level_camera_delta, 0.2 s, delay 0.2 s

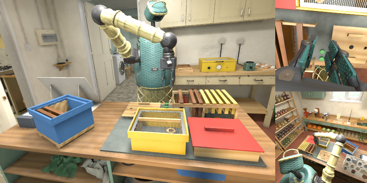R 159 262 834, 0 100 0, -91 0 41, 30. Base. Camera 497, -2 34 94, 100 7 0

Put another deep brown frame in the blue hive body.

R573524508501477500500 B500500500
